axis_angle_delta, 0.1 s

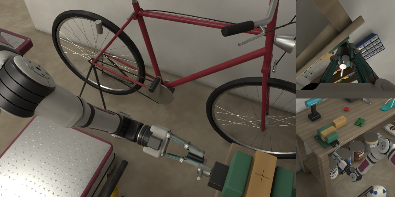R 179 -717 876, -2 -100 0, 77 -2 64, 19. Camera -188 -741 1589, 55 26 -79, 42 -91 0

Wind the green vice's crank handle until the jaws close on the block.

position: 2.0 0.0 3.9; rotation: -0.02 -1.00 0.05 27.2; gripper: 0.0
